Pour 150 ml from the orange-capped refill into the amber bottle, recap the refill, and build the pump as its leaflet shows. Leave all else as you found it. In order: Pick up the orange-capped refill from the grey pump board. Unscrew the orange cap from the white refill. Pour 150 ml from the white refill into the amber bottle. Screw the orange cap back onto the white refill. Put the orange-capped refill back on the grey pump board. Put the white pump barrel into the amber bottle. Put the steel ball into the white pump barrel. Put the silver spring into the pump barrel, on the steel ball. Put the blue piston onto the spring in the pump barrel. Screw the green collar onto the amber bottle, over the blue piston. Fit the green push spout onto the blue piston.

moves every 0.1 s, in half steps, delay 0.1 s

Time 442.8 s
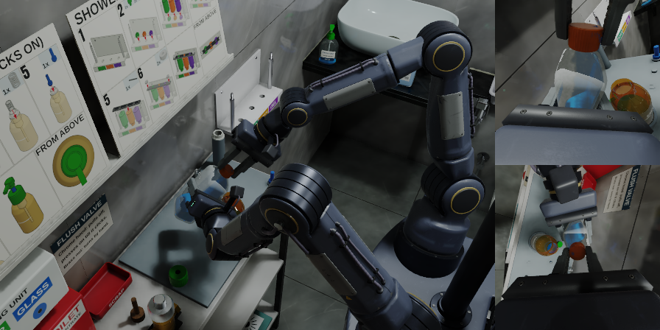C545 R491714462435575493425437521031e599635468 L475732466471524593576565507056e522650383

R500498500440570495500
R502498499442568495500
R500498500451558496500
R500498500463542496500
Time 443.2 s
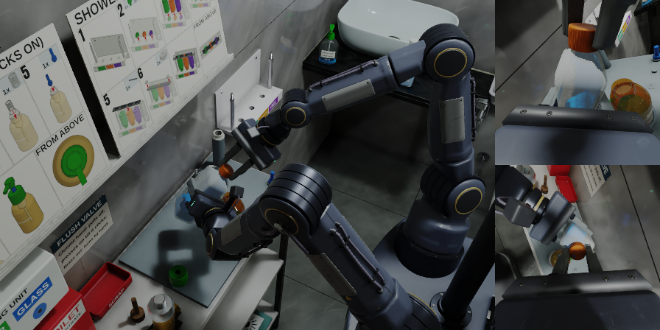C545 R491714462435576493447461575031e599634462 L475732466471524593576565507056e522650383

R500498500470534499500
R500498500472532498500
R502496499472532498500
R500496500472532498500
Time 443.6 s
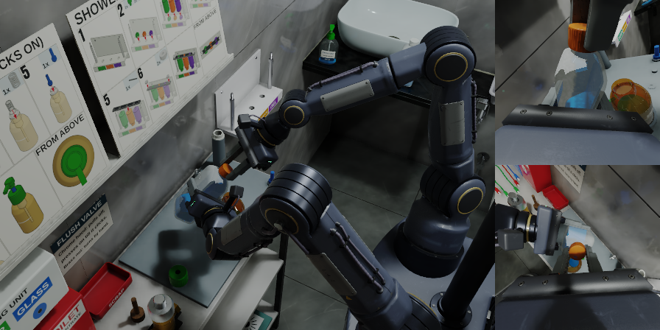C545 R491714462435576493470483594031e598634460 L475732466471524593576565507056e522650383

R500498500473532500500
R500498500473534500500
R504498499508490500500 L502496499500500500500
hold
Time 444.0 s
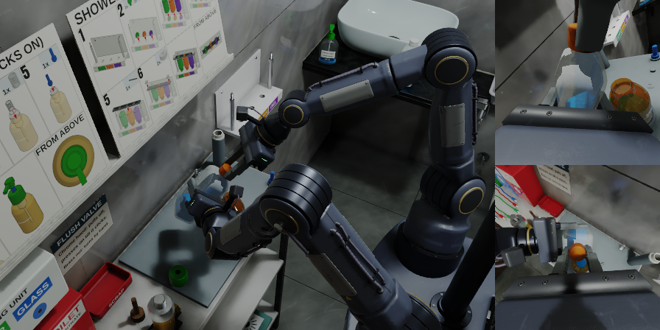C545 R490714461434575493487498599032e598633458 L475732466472525593576565505056e522650383

R504500501
hold
hold
hold
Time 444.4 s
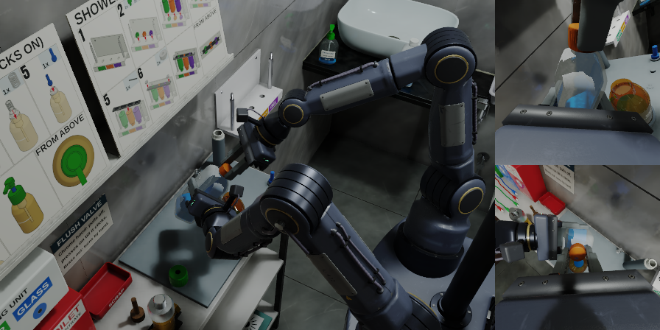C545 R490714462435575493476488596031e598634459 L475732466472525593576565505056e522650383

R504500499502500499515
hold
hold
hold
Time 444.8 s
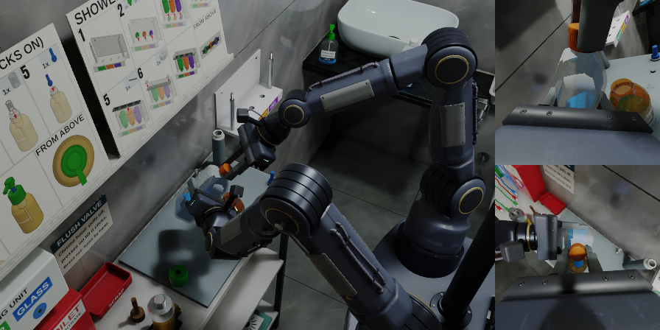C545 R491714461435575493476488596035e598634459 L475732466472525593576565506056e522650383

hold
hold
hold
R513486500
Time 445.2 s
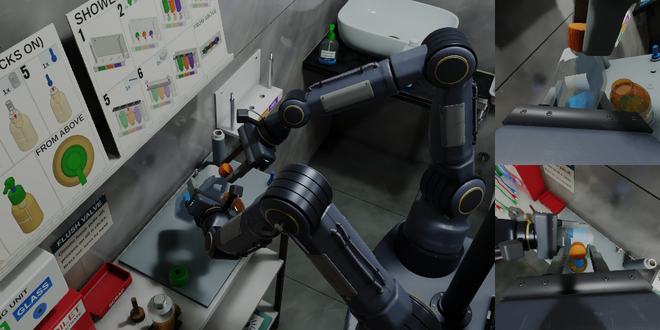C545 R491714462435576493476488596046e598634459 L475731466472525593576564506056e522650383

R526474505
R544472514498500501500 L504498499
R554484527496498501500
R556514548492498502500 L499502496503498495500
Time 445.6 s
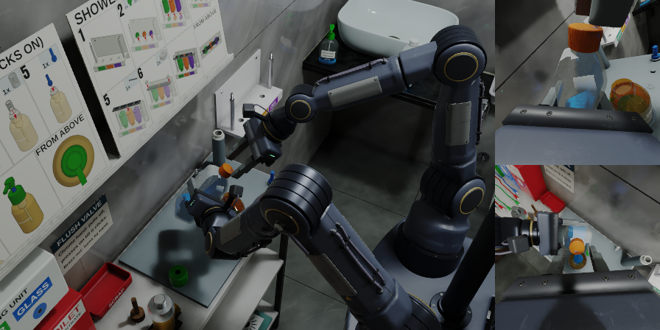C545 R497710463435576493476488596046e607632462 L475732466472525593576564506056e522650383

R553544565490498503500 L496504493503496489500
R547564573490498503500 L490510488504492478500
R539568574492498502500 L487510485506492471500
R534570571494500502500 L486514481507490469500
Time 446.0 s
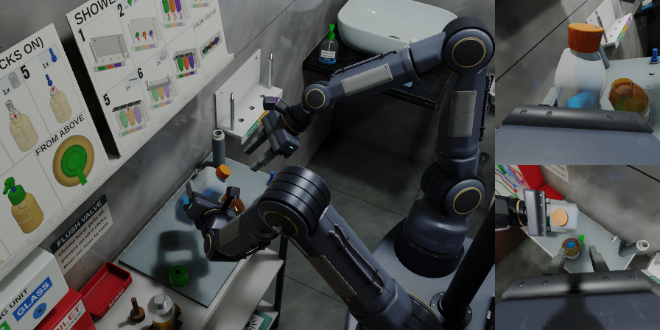C545 R507720476434574487474494596046e611634475 L474733464471526592583555510056e520651381

R534572571494500502500 L486514481509490466500
R534570569493498504500 L486516481509490466500
R532562565493498504500 L484514482508490464500
R525546549 L487514483507490467500
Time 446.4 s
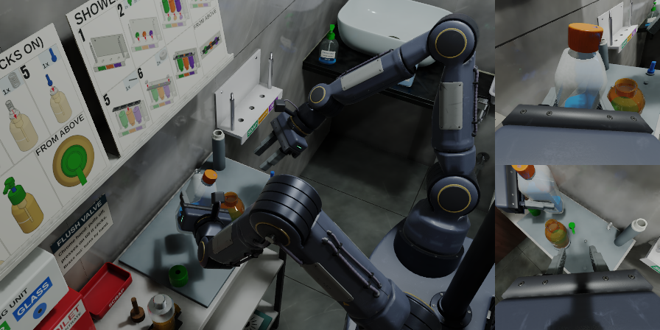C545 R513734490432571483474498596046e609640488 L470737461472528592593533519056e517654378

R520528532498500501500 L486514481507490467500
R510514514 L488516483507490467500
L489516485507490469500
R502500499 L492526488506492477500
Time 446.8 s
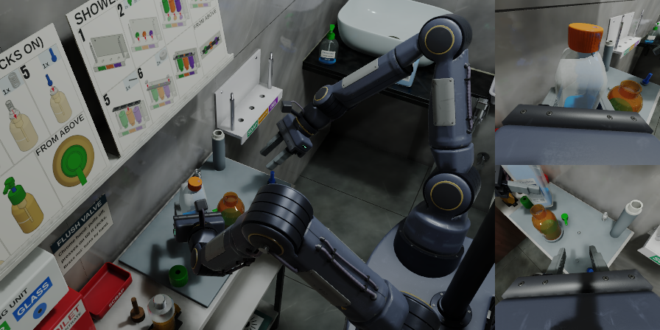C545 R516740496432571481474500596046e608642491 L467741457472531591596506527056e514656376

L495536489502496487500
L498540494
L499534498
R502498499 L501526498
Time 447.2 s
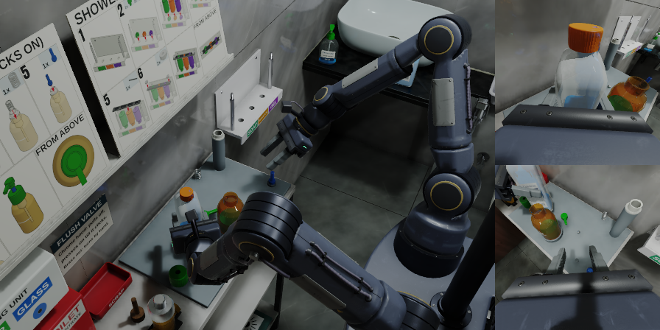C545 R516740496432571482474500596046e609642491 L466748456473532591596500529056e509661377

L501518498
L502508499
hold
hold
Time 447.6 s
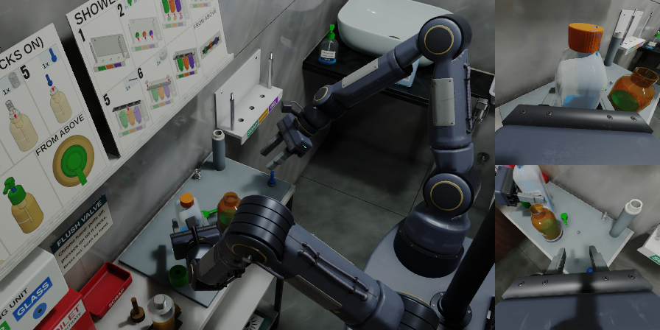C545 R516740497432571482474500596046e609642491 L466751456473532591596500529056e508663378

hold
hold
hold
hold
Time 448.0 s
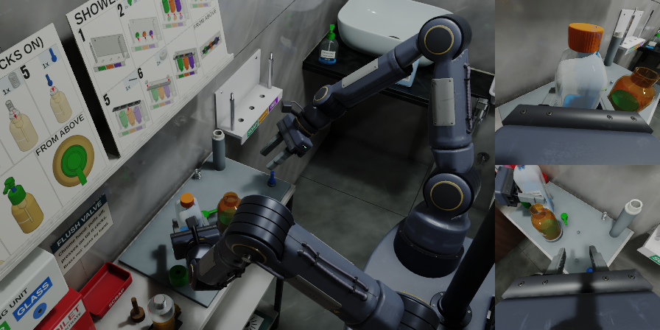C545 R516740497432571482474500596046e609642491 L466751456473532591596500529056e508663378

L501498498502500499514
hold
L502498499500500500500
hold
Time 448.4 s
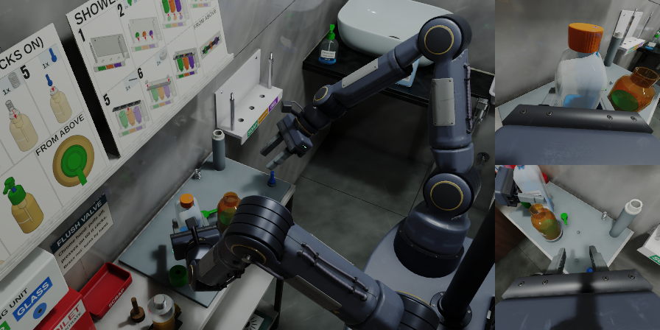C545 R516740497432571482474500596046e609642491 L466751456473531591596499529056e508663378

hold
hold
R498498501500500500497 L503498495
R488496510499506504500 L507490481
